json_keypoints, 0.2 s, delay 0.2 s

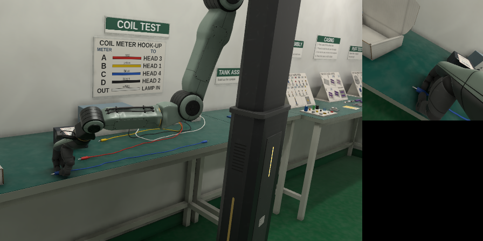R 409 433 -2, 3 16 -99, 98 -20 0, 0, tips 22 41 129, 25 67 131, 8 52 90, -13 49 79. Base. Camera -566 1073 510, 57 -78 -25, -79 -60 8
{"arm": {"points": [405.8, 414.2, 116.3, 399.4, 435.1, -2.1, 419.0, 431.2, -2.1], "thumb": [22.2, 41.0, 128.6], "index": [24.6, 67.1, 130.6], "middle": [8.0, 52.2, 89.7], "ring": [-13.3, 48.5, 79.4]}, "base": [0.0, 0.0, 0.000]}

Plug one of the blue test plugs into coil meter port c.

{"arm": {"points": [405.8, 414.3, 116.0, 399.4, 435.2, -2.4, 419.0, 431.3, -2.5], "thumb": [24.3, 58.1, 120.1], "index": [27.5, 52.1, 121.3], "middle": [8.1, 51.8, 82.6], "ring": [-13.3, 48.6, 73.7]}}
